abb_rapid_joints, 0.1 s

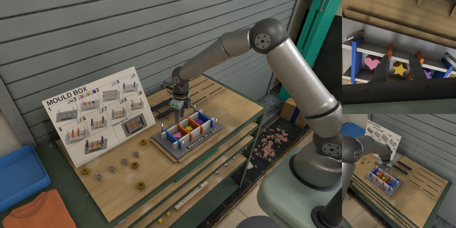R joints -14 41 3 93 -2 46 -4, 583 153 98, 0 0 -100, 36 -93 0, 36. Torso joints 534. Camera -15 710 807, 59 -49 -64, -65 -76 0
MoveAbsJ [-13.9,41.2,2.6,92.9,-2.4,45.7,-3.8], vmax, fine, tool0;
g_MoveTo 35.8;
Set_torso [533.6];

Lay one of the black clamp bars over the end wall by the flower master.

MoveAbsJ [-8.4,45.7,7.5,84.9,-7.0,49.5,-22.6], vmax, fine, tool0;
